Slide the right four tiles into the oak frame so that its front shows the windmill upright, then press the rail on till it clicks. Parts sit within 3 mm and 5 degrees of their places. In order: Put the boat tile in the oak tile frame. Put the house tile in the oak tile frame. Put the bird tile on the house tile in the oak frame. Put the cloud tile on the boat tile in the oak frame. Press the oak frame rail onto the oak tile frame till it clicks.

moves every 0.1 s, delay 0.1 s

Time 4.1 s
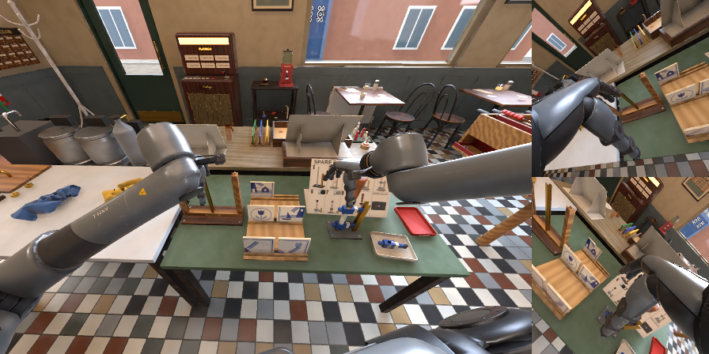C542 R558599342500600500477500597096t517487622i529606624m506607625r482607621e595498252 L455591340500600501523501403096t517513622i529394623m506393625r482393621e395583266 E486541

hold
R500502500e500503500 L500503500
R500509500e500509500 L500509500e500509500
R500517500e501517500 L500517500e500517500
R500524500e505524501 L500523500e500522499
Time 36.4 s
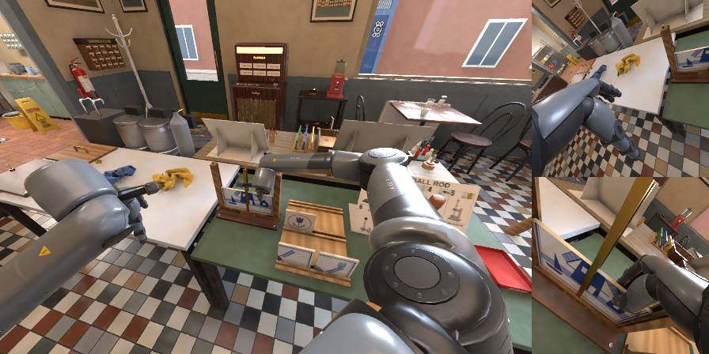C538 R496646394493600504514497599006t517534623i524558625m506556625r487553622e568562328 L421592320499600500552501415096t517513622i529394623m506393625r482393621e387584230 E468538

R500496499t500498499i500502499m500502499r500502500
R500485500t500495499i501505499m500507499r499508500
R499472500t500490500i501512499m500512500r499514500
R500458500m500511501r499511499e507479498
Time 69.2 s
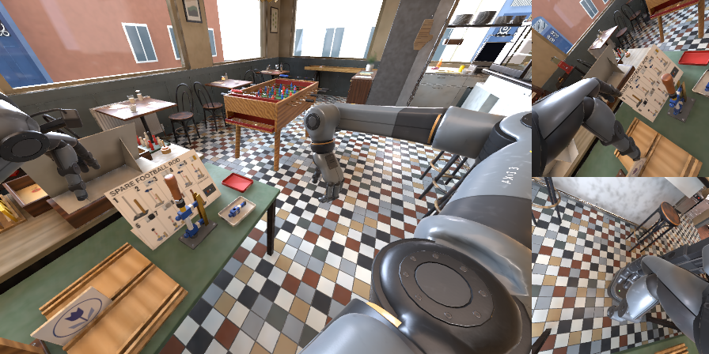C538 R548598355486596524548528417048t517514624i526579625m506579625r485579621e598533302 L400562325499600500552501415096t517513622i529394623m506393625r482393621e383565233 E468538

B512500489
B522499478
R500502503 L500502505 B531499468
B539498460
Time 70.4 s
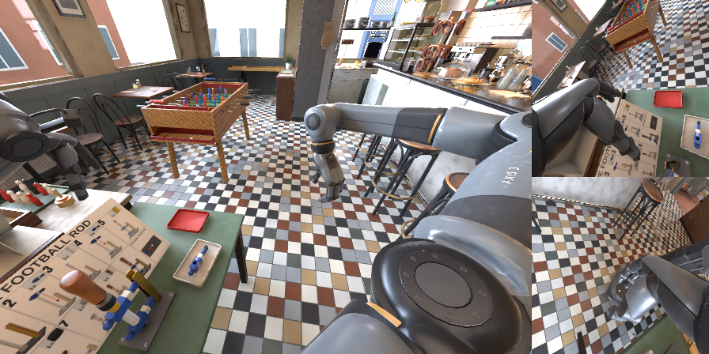C538 R548598355486596524548528417048t517514624i526579625m506579625r485579621e598533302 L400562325500600500552500415096t517513622i529394623m506393625r482393621e383565233 E468538

R501500499 B561496441
B557497444
B551497451
B544498457
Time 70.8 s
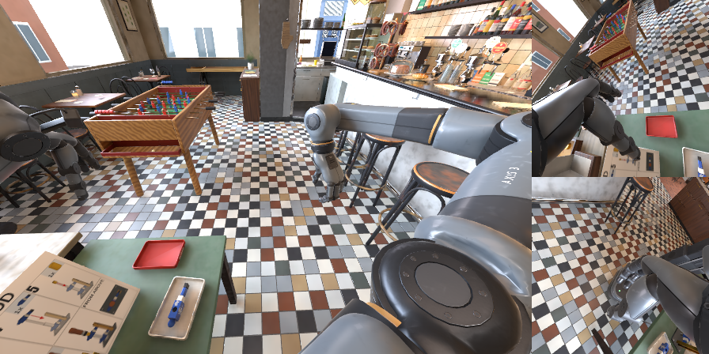C538 R548598354486596524548528417048t517514624i526579625m506579625r485579621e598533301 L400562325500600500552500415096t517513622i529394623m506393625r482393621e383565233 E468538

B536498465
B528499473
R500498497 L500498496 B520499482
B510499491
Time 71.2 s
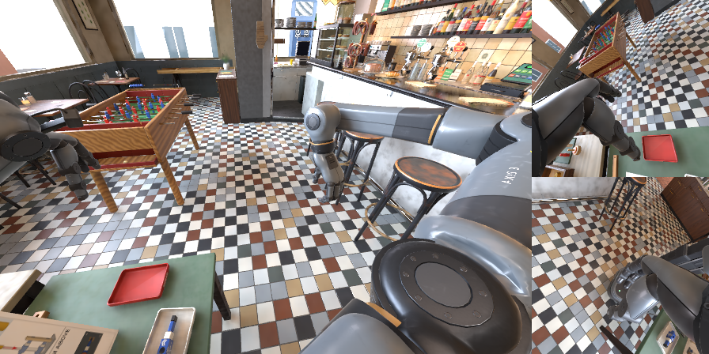C538 R548598354486596524548528417048t517514624i526579625m506579625r485579621e598533301 L400562325499600500552500415096t517513622i529394623m506393625r482393621e383565233 E468538

B503499498
B500499504
R500499498 B501499511
B502499519
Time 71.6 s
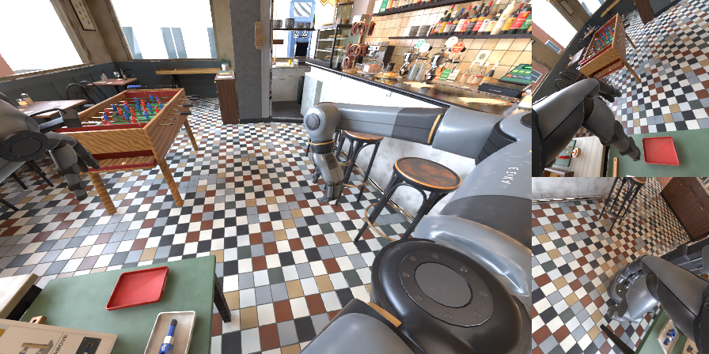C538 R547598355486596524548528417048t517514624i526579625m506579625r485579621e597534303 L400562325499600500552501415096t517513622i529394623m506393625r482393621e382565234 E468538

B503499526
L497502500 B504499533
R499499500 B505499539
R499499499 B505499545
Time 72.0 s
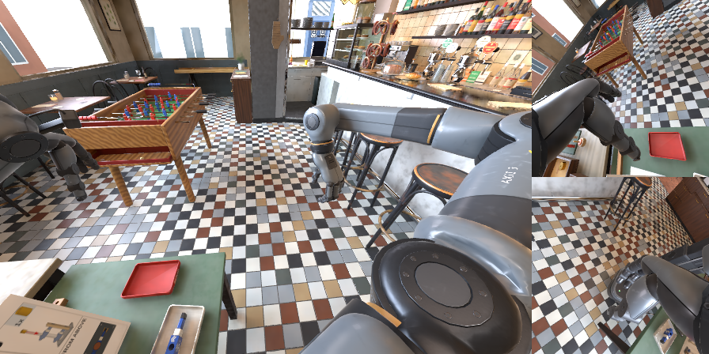C538 R548598355486596524548528417048t517514624i526579625m506579625r485579621e598533302 L400562324500600500552500415096t517513622i529394623m506393625r482393621e383565233 E468538

L500499499 B506500551
B507500557
L499500500 B508500562
B508500567
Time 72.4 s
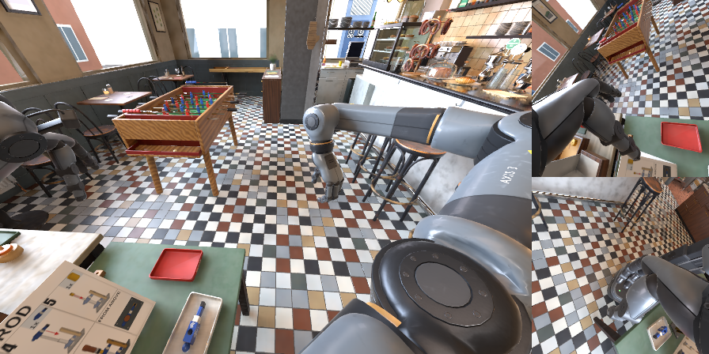C538 R547598355486596524548528417048t517514624i526579625m506579625r485579621e598534302 L400562324499600500552501415096t517513622i529394623m506393625r482393621e382565233 E468538

R499499500 L499500499 B508500573
B509500576
R499499499 B510500579
B510500581
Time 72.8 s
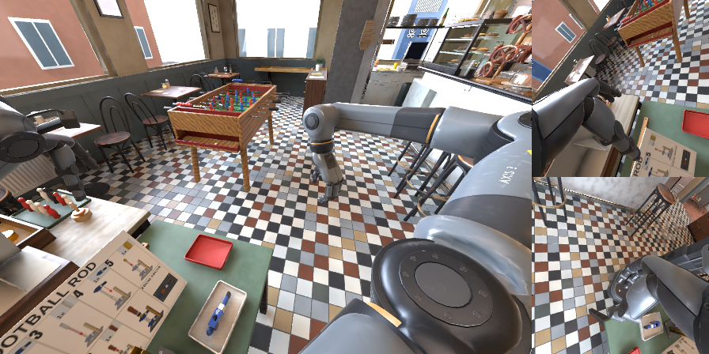C538 R547598355486596524548528417048t517514624i526579625m506579625r485579621e598534303 L400562324500600500552501415096t517513622i529394623m506393625r482393621e383565233 E468538

L500500500500499500500 B510500585
B510500587
B511500588
B511500588
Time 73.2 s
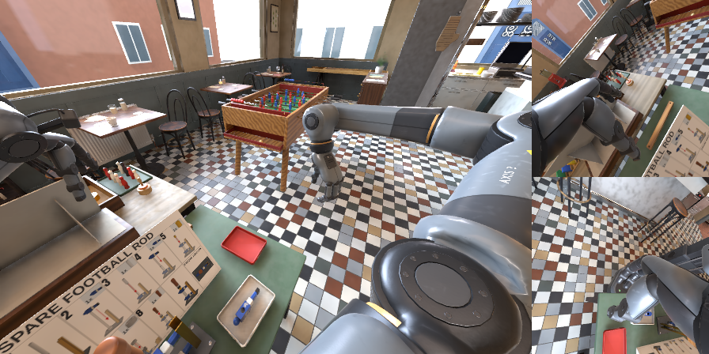C538 R547598355486596524548528417048t517514624i526579625m506579625r485579621e598534302 L400562324500600500553501415096t517513622i529394623m506393625r482393621e383565233 E468538

L499500499 B511500589
B510500589
B510500587
B511500586
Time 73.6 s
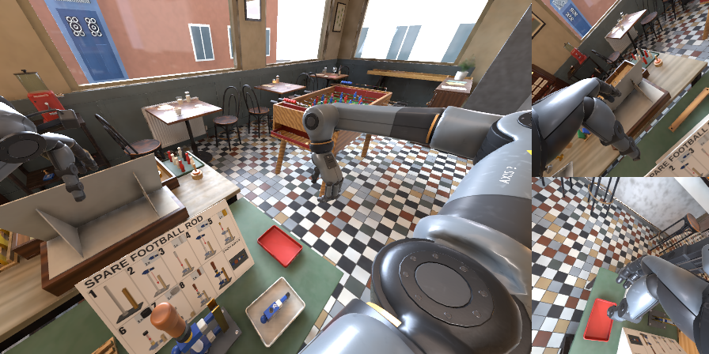C538 R547598355486596524548528417048t517514624i526579625m506579625r485579621e598534302 L399562324500600500553500415096t517513622i529394623m506393625r482393621e383565232 E468538

L501499499 B511500584
B510500581
B509500578
B509500573
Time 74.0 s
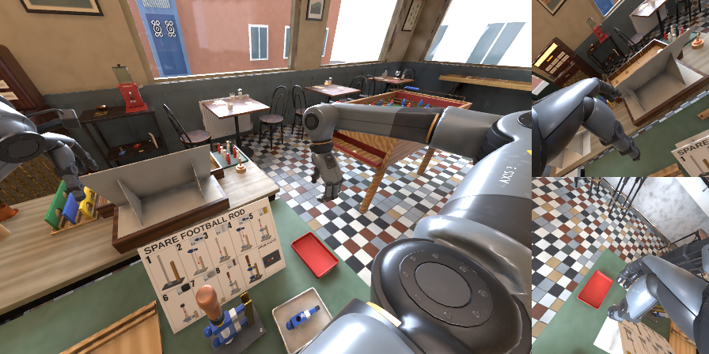C538 R547598355486596524548528417048t517514624i526579625m506579625r485579621e598534302 L399562324500600500553500415096t517513622i529394623m506393625r482393621e383565232 E468538

B509500568
B508500564
L501500501 B507500560
B507500553
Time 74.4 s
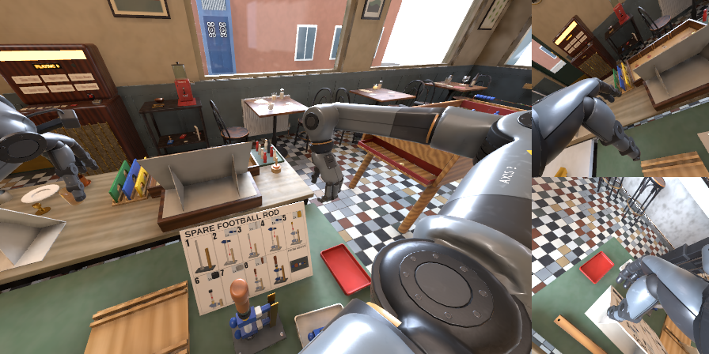C538 R547598355486596524548528417048t517514624i526579625m506579625r485579621e598534302 L400562324500600500553500415096t517513622i529394623m506393625r482393621e383565232 E468538

R501500499 B506500546
B505500541
B505500534
L501499500 B504500527
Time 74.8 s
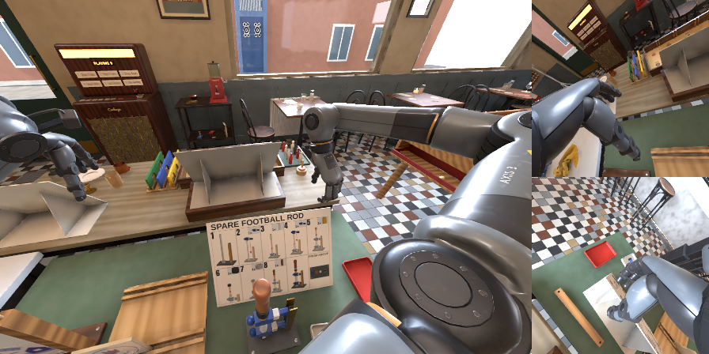C538 R547598355486596524548528417048t517514624i526579625m506579625r485579621e598534303 L400562324500600500553501415096t517513622i529394623m506393625r482393621e383565233 E468538

R501500500 L501500501500501500500 B503499520
B502499513
R502499499 L501500500 B501499506
hold
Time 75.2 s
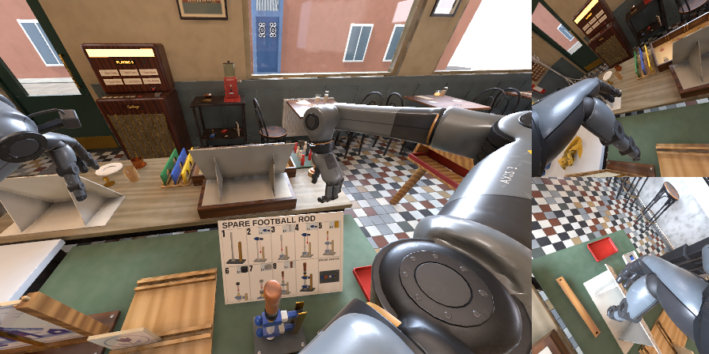C538 R548598355486596524548528417048t517514624i526579625m506579625r485579621e598533302 L400562324500600500552500415096t517513622i529394623m506393625r482393621e383565233 E468538

hold
L501499500
hold
hold
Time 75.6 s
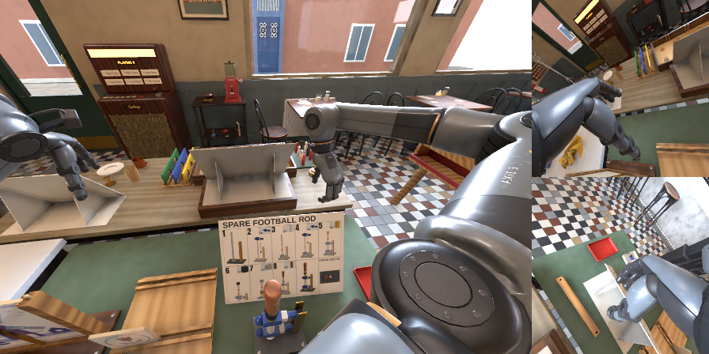C538 R548598355486596524548528417048t517514624i526579625m506579625r485579621e598533302 L400562325500600500552501415096t517513622i529394623m506393625r482393621e383565233 E468538

R500500500
hold
hold
R500501501 B500500500
R499504508
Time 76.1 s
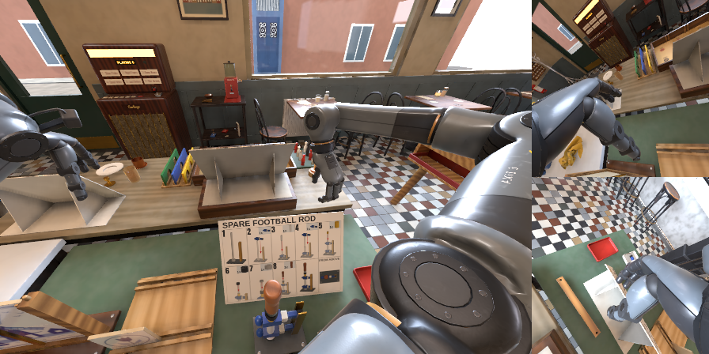C538 R548598355486596524548528417048t517514624i526579625m506579625r485579621e598534302 L400562325500600500552501415096t517513622i529394623m506393625r482393621e383565233 E468538

R498509516499501500500
R497517522497504500500
R497524526497506501500
R497532526499508502500
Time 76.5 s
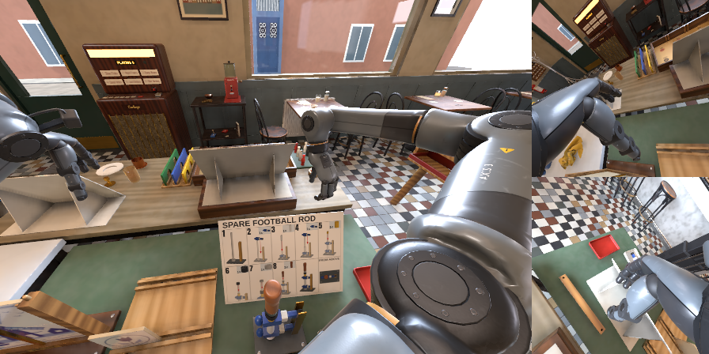C538 R547605364487597522544525414048t517514624i526579625m506579625r485579621e593537310 L400562325500600500552501415096t517513622i529394623m506393625r482393621e383565233 E468538

R497537524500511503500
R498540518502512503500
R498543512504512502500
R499545505504511501500
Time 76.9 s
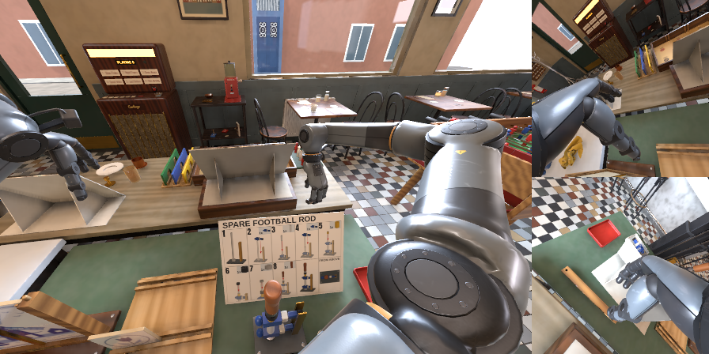C538 R546623372487596526527528408048t517514624i526579625m506579625r485579621e588543316 L400562325500600500552501415096t517513622i529394623m506393625r482393621e383565233 E468538

R499545500502509500500
R500545495498507498500
R501545492495505497500e486516512
R501544492494504497500e485520512
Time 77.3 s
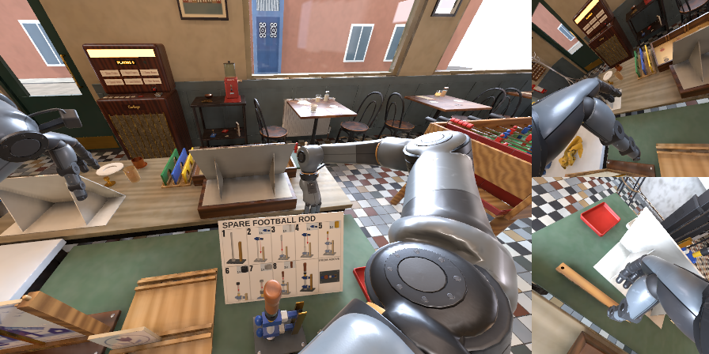C538 R546644371493597524517525405048t517514624i526579625m506579625r485579621e583550321 L400562325500600500552501415096t517513622i529394623m506393625r482393621e383565233 E468538

R500541494494503496500e483524512
R501537496494501497500
R500531499496500498500
R500524499
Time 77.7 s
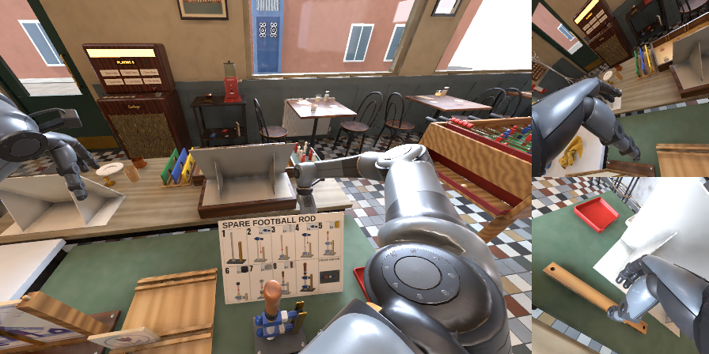C538 R546660369498599516515516402048t517514624i526579625m506579625r485579621e576561325 L400562325500600500552501415096t517513622i529394623m506393625r482393621e383565233 E468538

R500515500
R500507500500500500500
hold
hold
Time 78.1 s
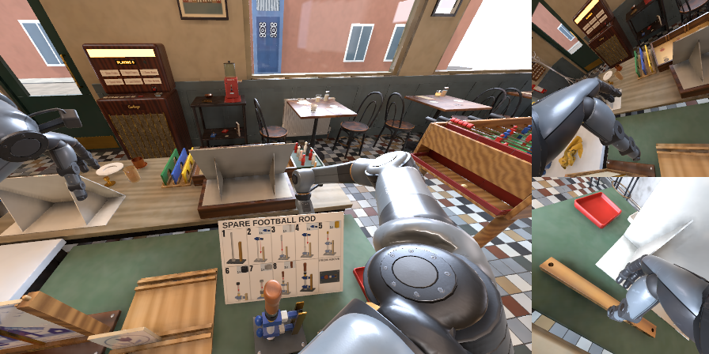C538 R546665369498599515515515402048t517514624i526579625m506579625r485579621e574564326 L400562325500600500552501415096t517513622i529394623m506393625r482393621e383565233 E468538

hold
R500509502t500506500i500495500m500494500r500495500
R500518504
R500522504t500506500i500495500m500494500r500495500
R499521503t500505500i499494500m500494500r500495500
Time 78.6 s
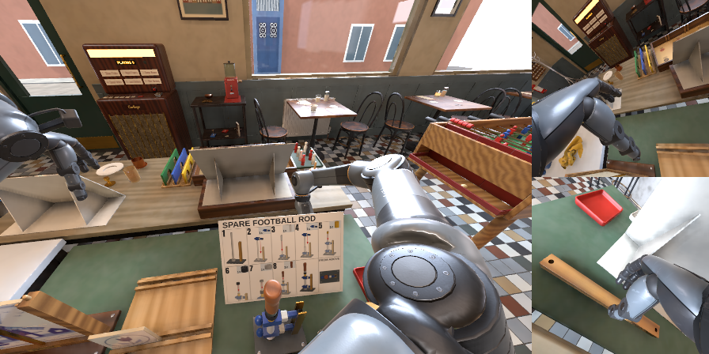C538 R546670370498599515516515402039t517519624i526575625m506574625r485575621e571569327 L400562325500600500552501415096t517513622i529394623m506393625r482393621e383565233 E468538

R499518502t500505500i499494500m500494500r500495500
R499514502t500504500i499494500m500494500r500495500
R500509501t500505500i499494500m500494500r500494500
R501505501t500505500i499494500m500499500r500494500
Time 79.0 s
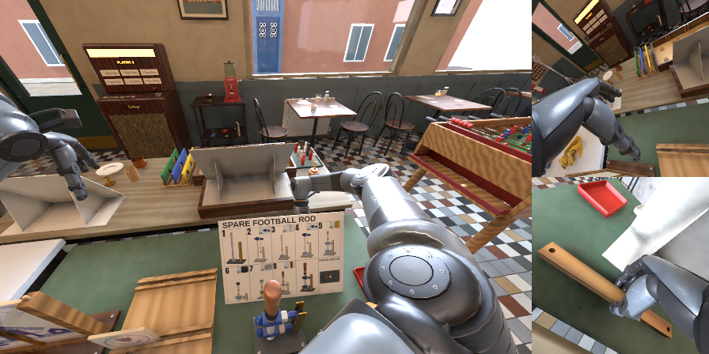C538 R546677371498599515515515402027t517524624i525568625m506567625r485569621e568574327 L400562325500600500552501415096t517513622i529394623m506393625r482393621e383565233 E468538

R500503501t500501499i500499499m500498499r501494500
Rt501516496i499493498m500495498r501494500
R500501500t503530490i499485495m500491497r500496499
Rt505540483i498480492m500489495r500494498
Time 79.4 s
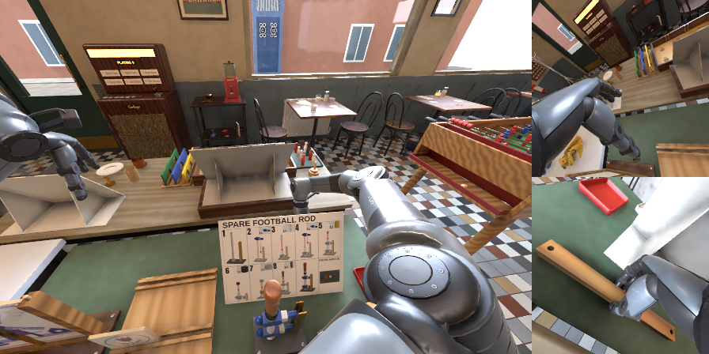C538 R546678371498599515516515402024t517524624i525565624m506565625r486564622e567574327 L400562325500600500552501415096t517513622i529394623m506393625r482393621e383565233 E468538

Rr501493498
Ri498479492m500488495r500494498
Rm500488496
Rr500493498
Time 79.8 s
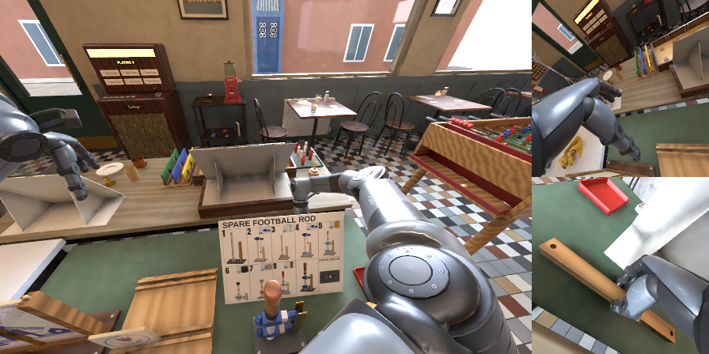C538 R546678371498599515516515402022t517526623i525565624m506565624r486564621e567574327 L400562325500600500552501415096t517513622i529394623m506393625r482393621e383565233 E468538

R500498500
R500496500
R500491500
R500485500
